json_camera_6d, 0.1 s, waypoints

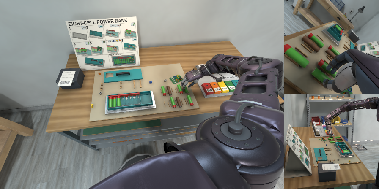R 266 -49 710, -13 56 82, -98 4 -18, 20, tips 12 23 104, 20 56 106, 5 56 106, -8 34 56, -18 32 50. Base. Camera 614, 0 -55 -84
{"arm": {"position": [0.266, -0.049, 0.710], "rotation": [0.126, 0.830, -0.543, -0.984, 0.035, -0.175], "gripper": 0.020, "thumb": [0.012, 0.023, 0.104], "index": [0.020, 0.056, 0.106], "middle": [0.005, 0.056, 0.106], "ring": [-0.008, 0.034, 0.056], "little": [-0.018, 0.032, 0.050]}, "base": [0.000, 0.000, 0.000]}

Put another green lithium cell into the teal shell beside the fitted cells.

{"arm": {"position": [0.267, -0.039, 0.726], "rotation": [0.126, 0.830, -0.543, -0.985, 0.040, -0.167], "gripper": 0.020, "thumb": [0.012, 0.024, 0.104], "index": [0.020, 0.056, 0.106], "middle": [0.005, 0.056, 0.106], "ring": [-0.008, 0.034, 0.056], "little": [-0.018, 0.032, 0.050]}, "base": [0.000, 0.000, 0.000]}
